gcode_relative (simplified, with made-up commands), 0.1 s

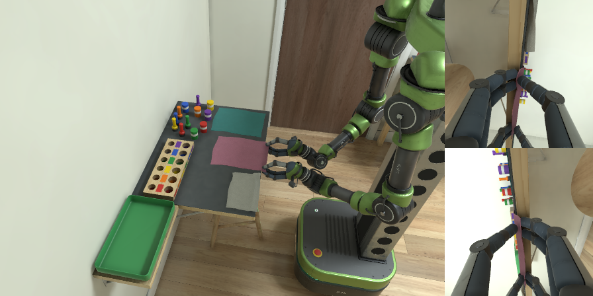R 465 -78 -2, 100 -1 -9, -9 0 -100, 3, tips 0 -10 146, 12 9 147, -12 10 147. L 465 67 -2, 100 -1 -9, 9 0 100, 0, tips 0 7 146, 12 -11 147, -12 -10 147. Base. Camera 476 1056 1045, 13 -71 -69, -98 -18 0

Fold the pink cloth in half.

T1 G91 G1 X-0.5 Y0.1 Z0.7 A0.1 B0.6 C0.0 S0.0
T1 M100 (thumb) 0.0 1.4 0.0
T1 M100 (index) 0.0 -1.7 0.0
T1 M100 (middle) 0.0 -1.9 0.0
T2 G91 G1 X-0.2 Y0.0 Z0.8 A0.0 B0.8 C0.0 S0.0
T2 M100 (index) 0.0 1.2 0.1
T2 M100 (middle) 0.0 1.5 0.1
